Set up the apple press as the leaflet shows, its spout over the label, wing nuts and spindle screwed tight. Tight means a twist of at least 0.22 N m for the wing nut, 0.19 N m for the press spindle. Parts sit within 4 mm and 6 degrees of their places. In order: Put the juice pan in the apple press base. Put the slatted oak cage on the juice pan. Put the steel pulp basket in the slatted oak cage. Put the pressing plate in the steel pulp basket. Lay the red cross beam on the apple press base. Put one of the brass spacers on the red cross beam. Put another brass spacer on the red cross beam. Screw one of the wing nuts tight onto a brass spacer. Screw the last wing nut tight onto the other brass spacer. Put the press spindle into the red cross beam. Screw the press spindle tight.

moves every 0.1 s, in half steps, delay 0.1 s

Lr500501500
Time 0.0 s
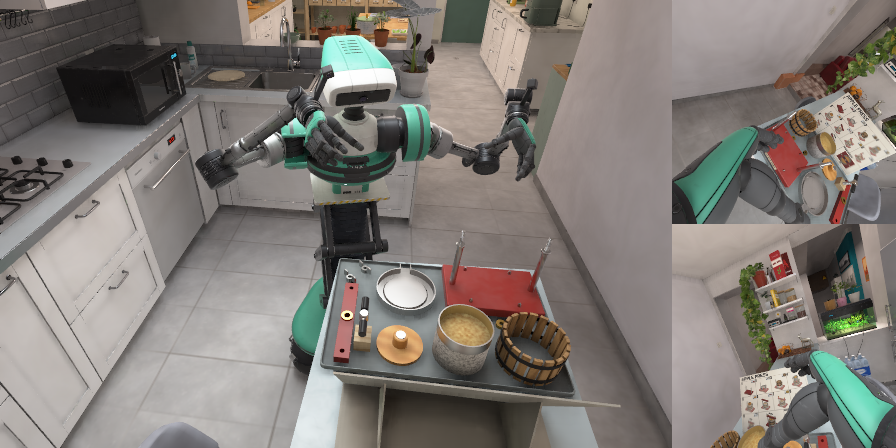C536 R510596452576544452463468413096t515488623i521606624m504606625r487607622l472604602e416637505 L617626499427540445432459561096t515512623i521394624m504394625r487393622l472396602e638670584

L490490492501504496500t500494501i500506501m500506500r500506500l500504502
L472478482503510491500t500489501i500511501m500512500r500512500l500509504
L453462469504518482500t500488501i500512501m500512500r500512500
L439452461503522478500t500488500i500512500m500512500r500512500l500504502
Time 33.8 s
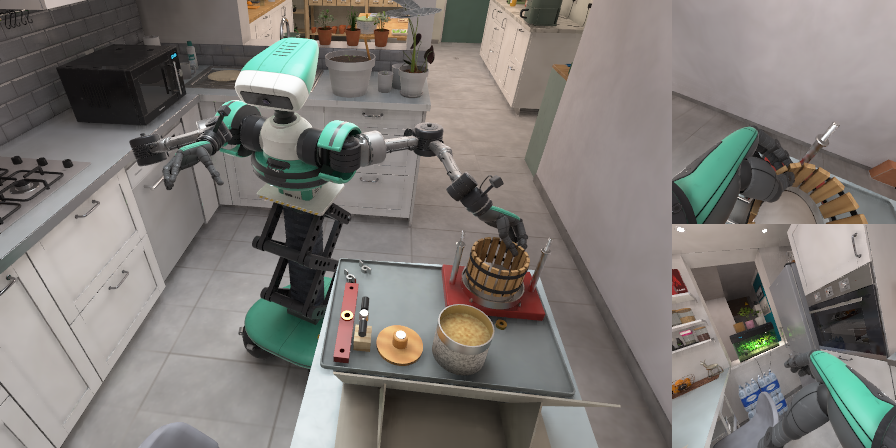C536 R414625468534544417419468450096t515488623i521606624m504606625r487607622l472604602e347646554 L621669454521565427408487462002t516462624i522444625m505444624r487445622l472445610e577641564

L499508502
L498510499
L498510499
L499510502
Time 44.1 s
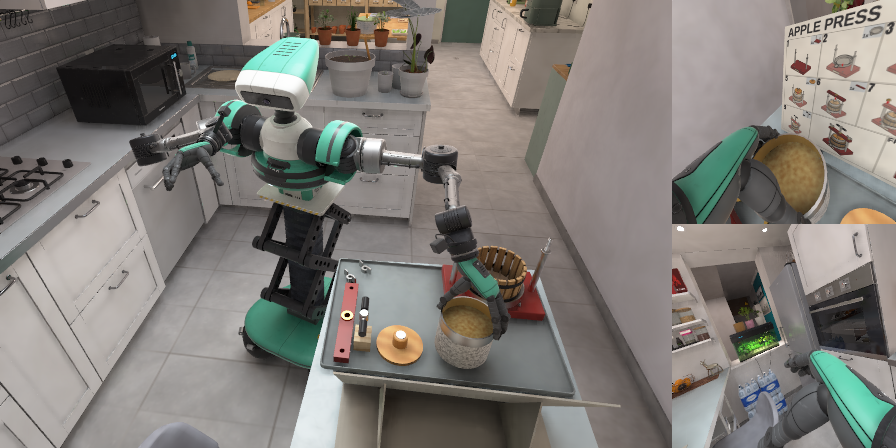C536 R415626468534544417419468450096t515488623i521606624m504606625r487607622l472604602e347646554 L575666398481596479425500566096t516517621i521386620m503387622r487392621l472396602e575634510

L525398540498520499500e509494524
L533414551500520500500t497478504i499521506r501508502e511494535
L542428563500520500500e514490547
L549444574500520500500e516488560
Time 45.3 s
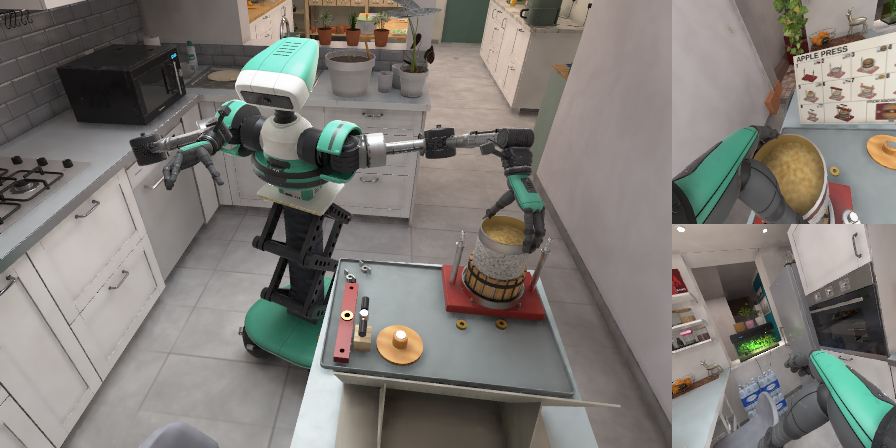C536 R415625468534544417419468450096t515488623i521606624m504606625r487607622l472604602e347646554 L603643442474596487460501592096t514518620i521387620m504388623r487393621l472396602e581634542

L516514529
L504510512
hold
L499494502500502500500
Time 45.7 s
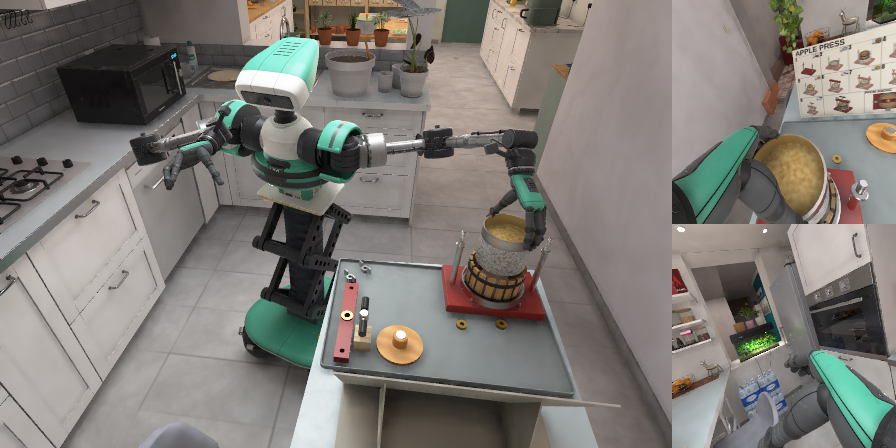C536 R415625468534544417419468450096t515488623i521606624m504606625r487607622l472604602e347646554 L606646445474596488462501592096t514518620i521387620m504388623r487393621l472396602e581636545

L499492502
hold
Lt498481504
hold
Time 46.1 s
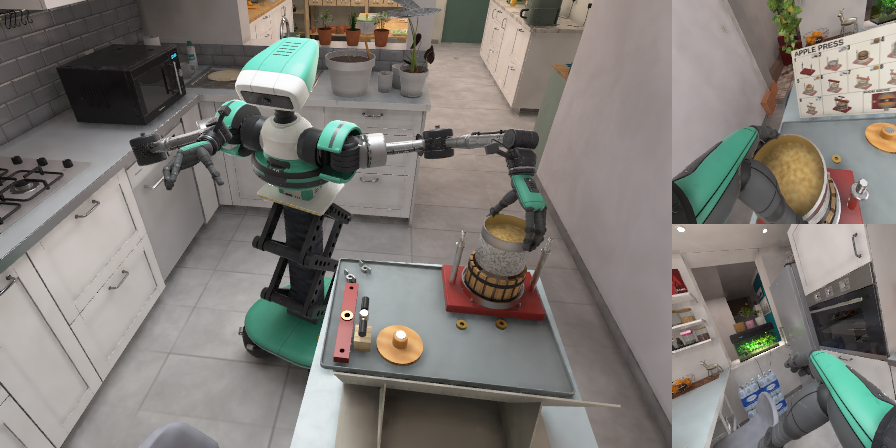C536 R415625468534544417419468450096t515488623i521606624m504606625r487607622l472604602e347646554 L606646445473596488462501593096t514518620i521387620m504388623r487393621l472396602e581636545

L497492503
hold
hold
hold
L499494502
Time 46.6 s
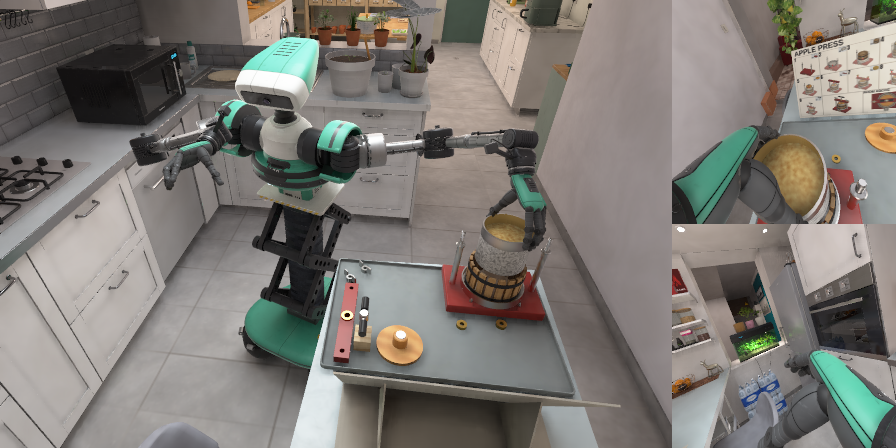C536 R415625468534544417419468450096t515488623i521606624m504606625r487607622l472604602e347646554 L606645445473596488462501593096t514518620i521387620m504388623r487393621l472396602e581636545

L501500503t499482504i499521506m501515502r502508502
L501504503
L501502503
L499502502
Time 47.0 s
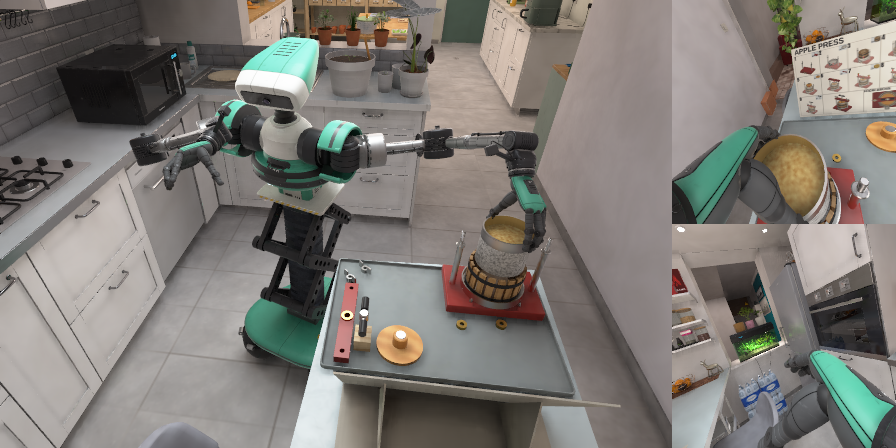C536 R415625468534544417419468450096t515488623i521606624m504606625r487607622l472604602e347646554 L606647445473596488462501593096t515519620i521388620m504388623r487393622l472396602e581636545

L499502504
L497502503
L497502501
L497500501
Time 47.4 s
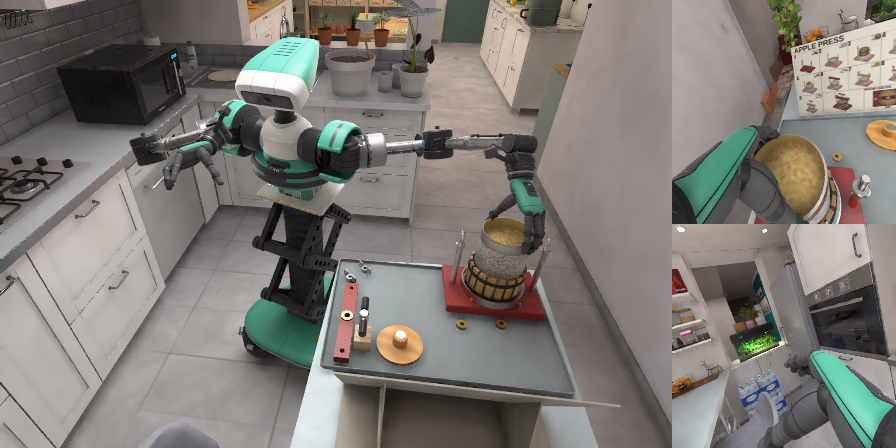C536 R415625468534544417419468450096t515488623i521606624m504606625r487607622l472604602e347646554 L606649445473596488462501593096t515519620i521388620m504388623r487393622l472396602e581637546

hold
hold
L499504502
L499516502
L499526502
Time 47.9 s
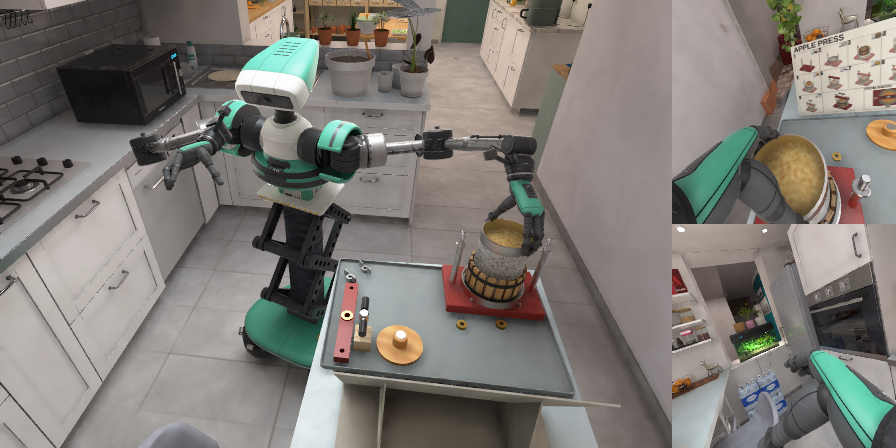C536 R415625468534544417419468450096t515488623i521606624m504606625r487607622l472604602e347646554 L606651445473596488462501593096t515519620i521388620m504388623r488393622l472396602e581637547

L501530504
L499534504
L499534502
L499532502
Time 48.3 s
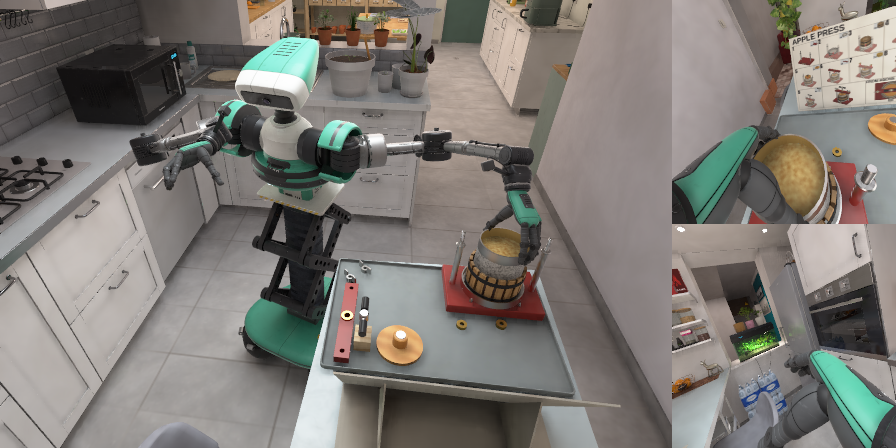C536 R415625468534544417419468450096t515488623i521606624m504606625r487607622l472604602e347646554 L606660445474596488462501593096t515519620i521388620m504388623r488393622l472396602e581640549

L499526502
L499522502
L499516502
L499510504
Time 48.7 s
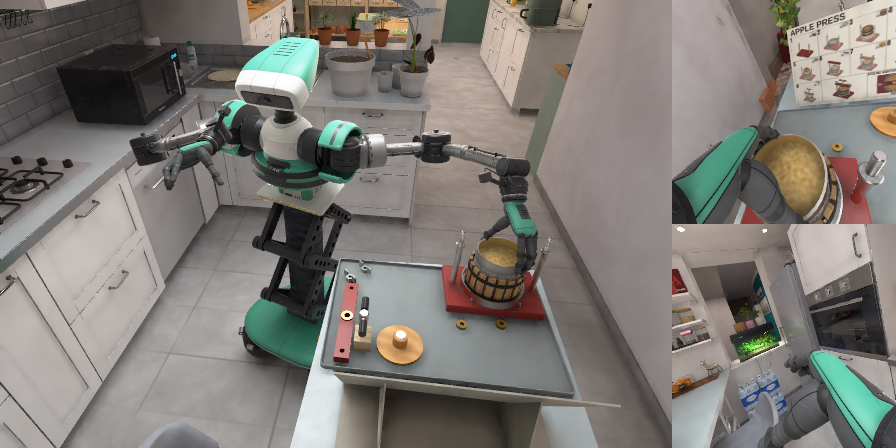C536 R415625468534544417419468450096t515488623i521606624m504606625r487607622l472604602e347646554 L607666445474596488462501592096t515519620i521388620m504388623r488393622l472396602e581642550

L499504502
L499504502502500501500
hold
hold
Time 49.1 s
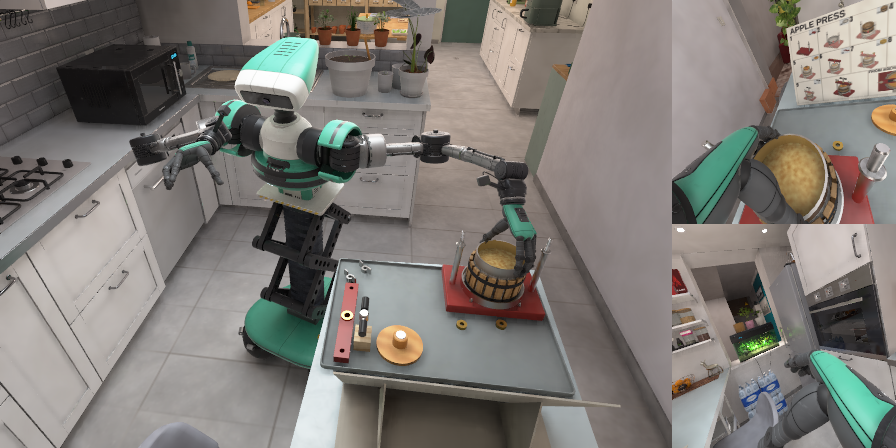C536 R414625469534544417419468450096t515488623i521606624m504606625r487607622l472604602e347646554 L607667446474596487462502592096t515519620i522388620m505388623r488393621l472396602e581642551

L499490502
L499480502t499481504i497521506m500516503r500509502
L498468499
L498462499
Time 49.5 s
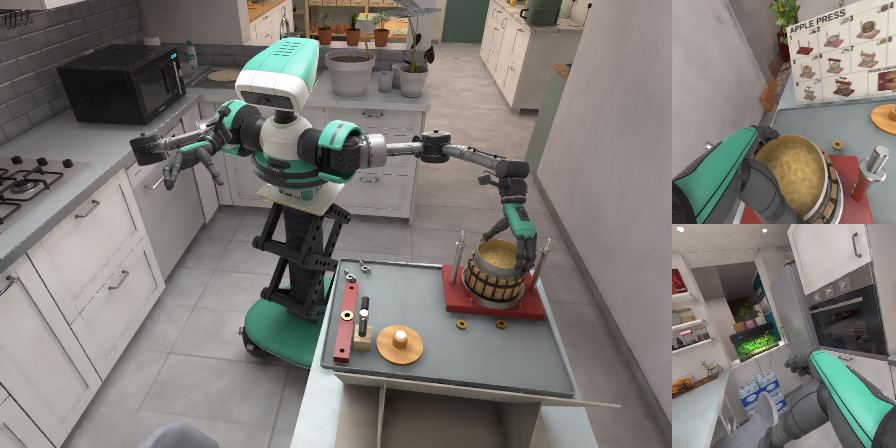C536 R415626468534544417419468450096t515488623i521606624m504606625r487607622l472604602e347646554 L607665445474596489462501592096t516519620i520388620m504389624r487394622l472396602e581641550

L497462501
L499464502
L499464502t497481504i500522506m501515502r502507502
L500464500
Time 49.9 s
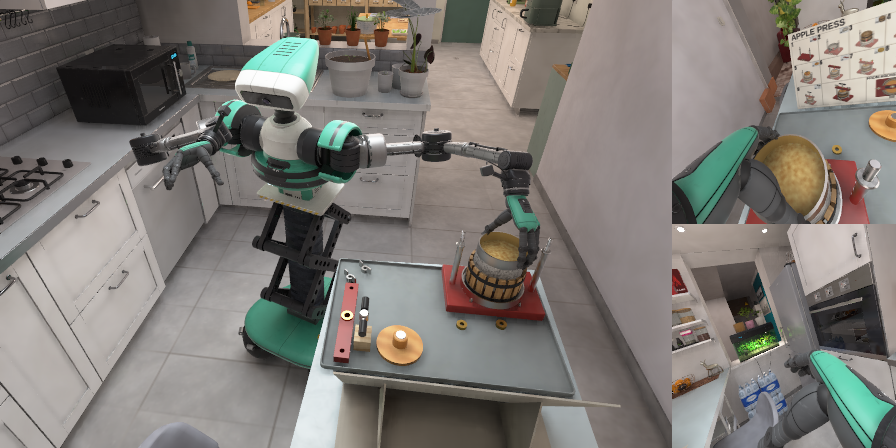C536 R415625468534544417419468450096t515488623i521606624m504606625r487607622l472604602e347646554 L607658445473596488462501593096t516519620i520388621m504389624r487394622l472396602e581639548

L499466502
L497466501t496481504
L497464501
L499464502
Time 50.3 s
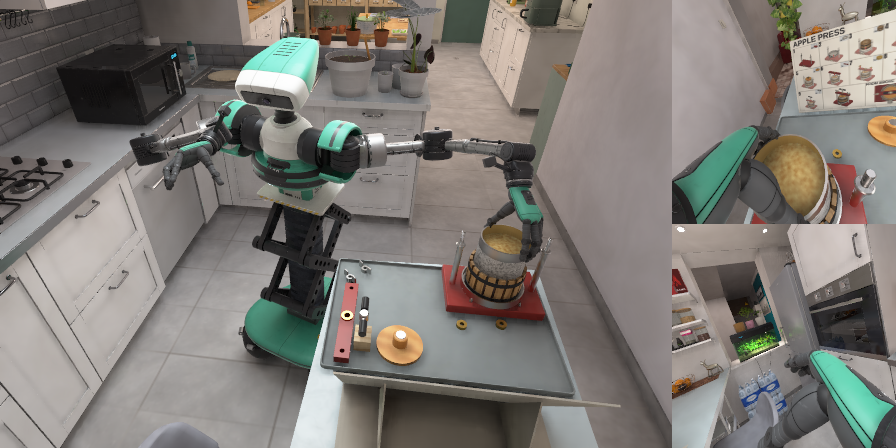C536 R415625468534544417419468450096t515488623i521606624m504606625r487607622l472604602e347646554 L606652445473596489462500593096t516519620i521388621m504389624r487394622l472396602e581637547

L499464502
L499468502
L497478501
Lt495481504m501515502
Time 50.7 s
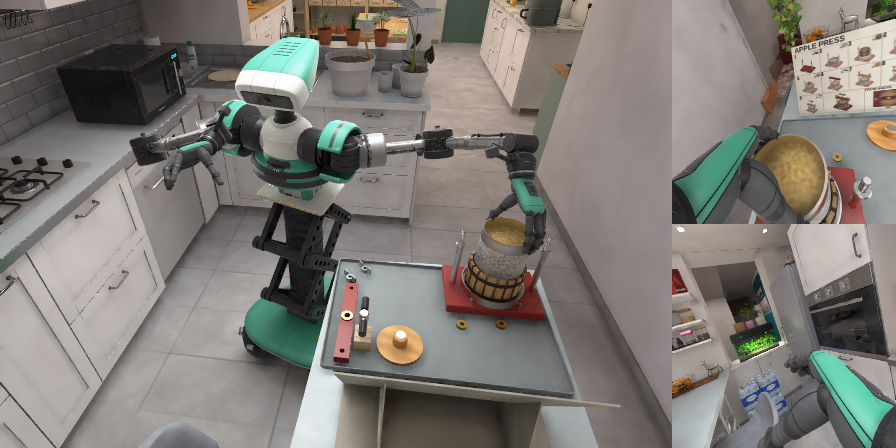C536 R415625468534544417419468450096t515488623i521606624m504606625r487607622l472604602e347646554 L606647445473596489462501593096t515519620i521388621m504389624r487394622l472396602e581636545

hold
hold
hold
L499490504499500497500
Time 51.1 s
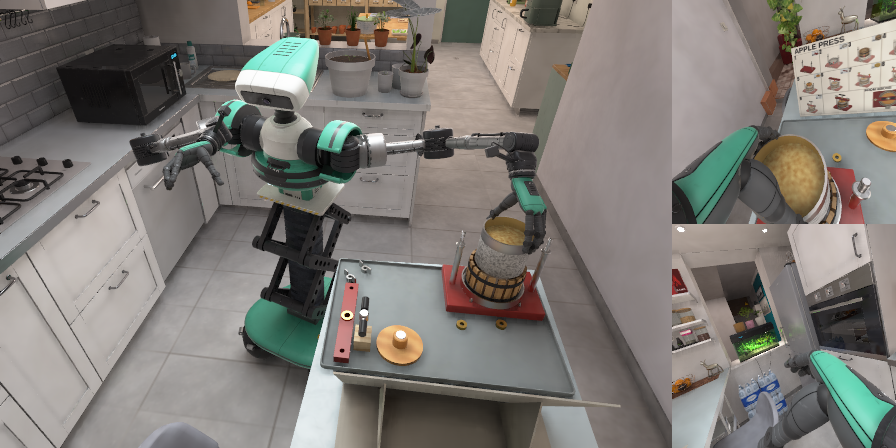C536 R415625468534544417419468450096t515488623i521606624m504606625r487607622l472604602e347646554 L606648445473596489462501593096t514519620i521388621m504389624r487394622l472396602e581636545

L499492504
L499498504499500497500
L499504502
L499504502
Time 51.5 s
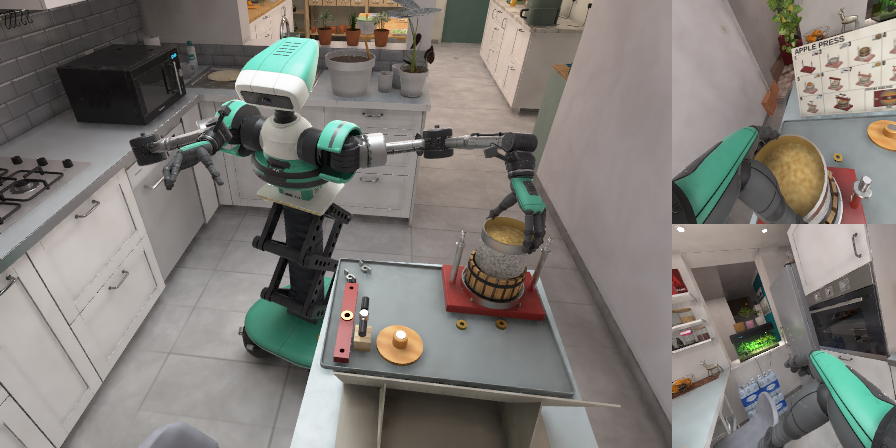C536 R415625468534544417419468450096t515488623i521606624m504606625r487607622l472604602e347646554 L606649445475596488462502593096t514519620i521388621m504389624r487394622l472396602e581636546

L499502502t498481504r502508502
hold
hold
hold
L499504502
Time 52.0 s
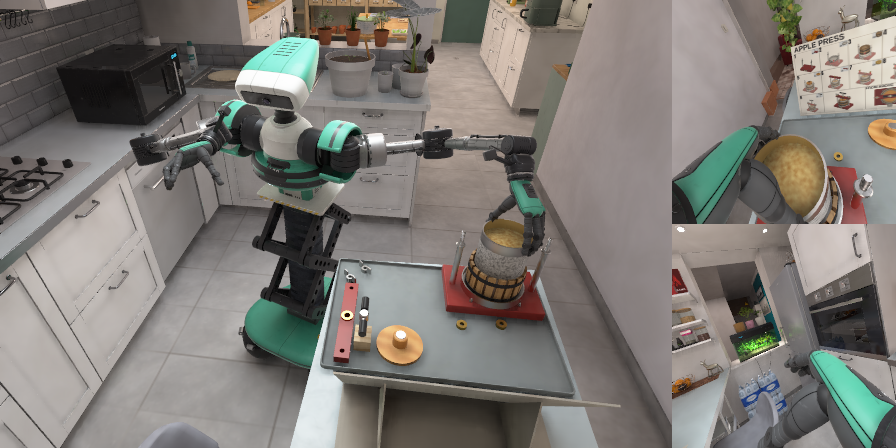C536 R415625468534544417419468450096t515488623i521606624m504606625r487607622l472604602e347646554 L606650445475596488462502593096t514519620i521388621m504389624r488394622l472396602e581636546

L499514502
L499526502
L499530502
L497534503
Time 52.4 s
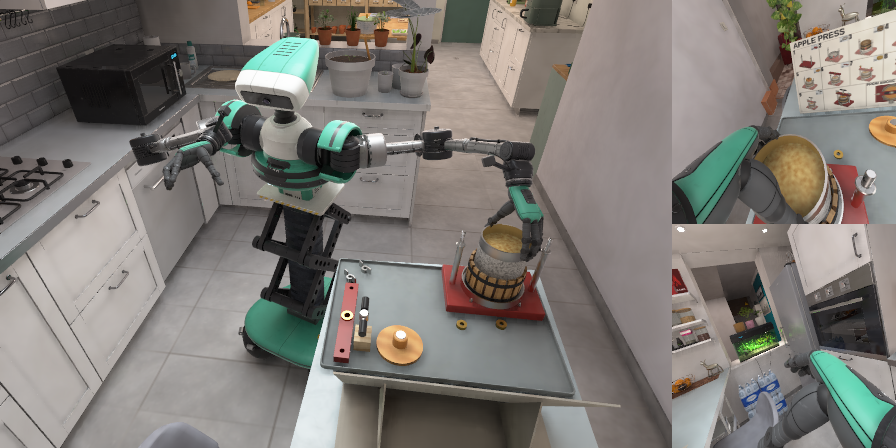C536 R415625468534544417419468450096t515488623i521606624m504606625r487607622l472604602e347646554 L607656445475596488462502593096t515519620i521388621m504389624r488394622l472396602e581638548

L497534503
L497532501e500516506
L499528502e499516504
L499522502
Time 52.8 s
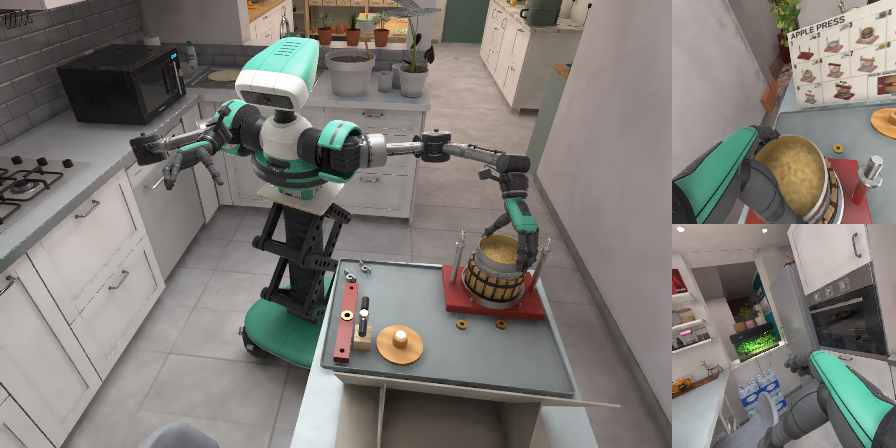C536 R415626468534544417419468450096t515488623i521606624m504606625r487607622l472604602e347646554 L607665445475596488462502592096t515519620i521388621m504389624r488394622l472396602e581641550

L499516502
L497506501t499481504i498522506
L497504503
L499502504
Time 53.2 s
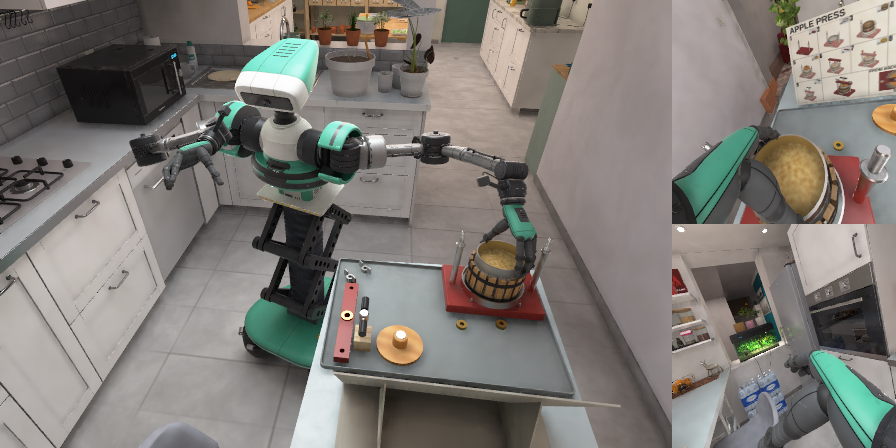C536 R415625468534544417419468450096t515488623i521606624m504606625r487607622l472604602e347646553 L607667445475596487462503592096t515519620i521388621m504389624r488393622l472396602e581642551

hold
hold
hold
L497506501t498490502i499511503m500507501r500504501
Lt500501500i500500501m500501500r501500500
